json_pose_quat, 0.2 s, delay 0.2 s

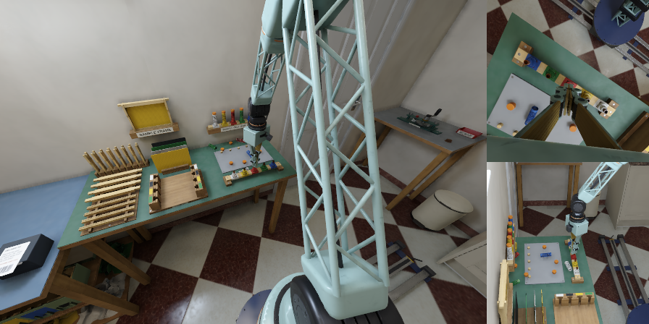R 696 -144 83, 0 0 -100, -43 90 0, 0. Camera 58 179 710, 70 -28 -66, -37 -93 0
{"arm": {"position": [0.696, -0.144, 0.083], "rotation": [0.000, 0.218, -0.976, -0.001], "gripper": 0.000}}

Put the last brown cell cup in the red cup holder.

{"arm": {"position": [0.716, -0.123, 0.104], "rotation": [0.029, 0.191, -0.981, 0.001]}}
